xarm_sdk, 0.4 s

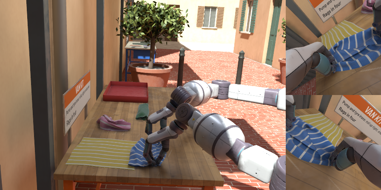R 879 -150 870, 1 0 -100, 100 1 1, 0, tips 21 52 152, 31 68 154, 6 67 153. L 885 89 870, 1 0 -100, -100 4 -1, 0, tips 21 -52 151, 30 -70 154, 6 -69 153. Base. Camera 963 1219 1459, -1 -97 -26, -100 -1 4
right.set_servo_cartesian([878.8, -150.0, 870.1, 179.6, 0.1, 90.4])
right.set_gripper_position(0)
right.move_thumb(21.4, 51.7, 151.7)
right.move_index(30.5, 68.0, 154.0)
right.move_middle(6.4, 66.9, 153.0)
left.set_servo_cartesian([885.2, 89.0, 869.7, -179.5, 0.3, -92.2])
left.set_gripper_position(0)
left.move_thumb(21.5, -52.0, 151.3)
left.move_index(29.5, -69.8, 153.7)
left.move_middle(5.6, -68.9, 152.6)
base.move(0.0, 0.0, 0.0)

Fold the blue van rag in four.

right.set_servo_cartesian([880.5, -149.6, 877.7, 179.8, 0.2, 90.4])
right.move_thumb(24.6, 73.2, 142.6)
right.move_index(29.3, 52.9, 147.8)
right.move_middle(6.4, 60.9, 150.9)
left.set_servo_cartesian([887.2, 88.9, 879.0, -179.6, 0.3, -92.1])
left.move_thumb(23.9, -72.1, 142.7)
left.move_index(29.0, -54.7, 147.7)
left.move_middle(5.9, -64.6, 150.6)
base.move(0.1, -0.2, 0.0)
